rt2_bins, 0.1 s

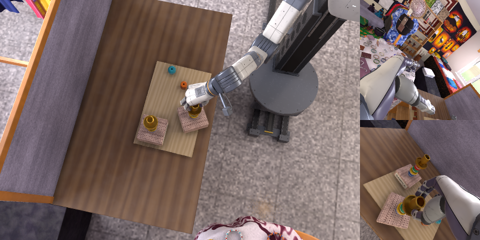R 550 -543 196, -1 0 -100, 34 -94 0, 33, tips 15 23 124, 24 70 126, 6 70 125, -10 42 61, -22 40 56. L 586 19 552, 25 -95 -20, -97 -25 -2, 96, tips 15 12 123, 21 -106 124, 4 -106 125, -13 -107 122, -28 -104 102. Camera 947 -542 1409, -26 -4 -96, -20 98 2

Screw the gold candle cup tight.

0 128 128 128 128 129 169 169 128 128 128 128 128 128 128 128 128 128 129 129 128 128 129 128 128 128 128 128 128 0 128 128 128 128 128 128 128 128 128 128 128 128 128 128 128
